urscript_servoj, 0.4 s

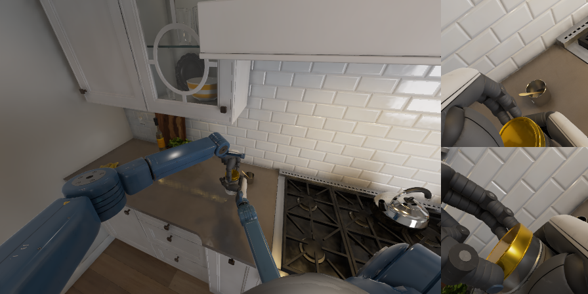R joints -5 -1 11 105 -11 -13 98, 765 -354 145, 91 40 -9, 40 -92 0, 20, tips 21 39 175, 29 89 177, 6 71 174, -18 80 172, -39 123 155. L joints 79 -9 -90 66 65 -55 34, 715 -377 213, -9 -2 -100, -67 74 5, 77, tips 21 -16 176, 33 -114 178, 8 -115 178, -15 -61 79, -31 -60 72. Torso joints 600. Camera 141 -40 820, 76 -35 -54, -41 -91 0
servoj([-0.0942, -0.0130, 0.1919, 1.8259, -0.1944, -0.2261, 1.7129]) # right
rq_move(217) # right
set_thumb([0.021, 0.039, 0.175]) # right
set_index([0.029, 0.089, 0.177]) # right
set_middle([0.006, 0.071, 0.174]) # right
set_ring([-0.018, 0.080, 0.172]) # right
set_little([-0.039, 0.123, 0.155]) # right
servoj([1.3750, -0.1618, -1.5714, 1.1438, 1.1273, -0.9609, 0.5870]) # left
rq_move(111) # left
set_thumb([0.021, -0.016, 0.176]) # left
set_index([0.033, -0.114, 0.178]) # left
set_middle([0.008, -0.115, 0.178]) # left
set_ring([-0.015, -0.061, 0.079]) # left
set_little([-0.031, -0.060, 0.072]) # left
set_torso([0.600])

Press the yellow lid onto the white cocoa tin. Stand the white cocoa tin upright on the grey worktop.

servoj([-0.0936, -0.0075, 0.1878, 1.8301, -0.1928, -0.2391, 1.7118]) # right
rq_move(245) # right
set_thumb([0.023, 0.059, 0.171]) # right
set_index([0.029, 0.080, 0.175]) # right
set_middle([0.007, 0.070, 0.174]) # right
set_ring([-0.017, 0.075, 0.170]) # right
set_little([-0.039, 0.124, 0.156]) # right
servoj([1.3733, -0.1447, -1.6036, 1.2042, 1.0195, -0.9353, 0.6698]) # left
rq_move(138) # left
set_thumb([0.024, -0.047, 0.172]) # left
set_index([0.033, -0.099, 0.176]) # left
set_middle([0.009, -0.099, 0.174]) # left
set_little([-0.030, -0.059, 0.072]) # left
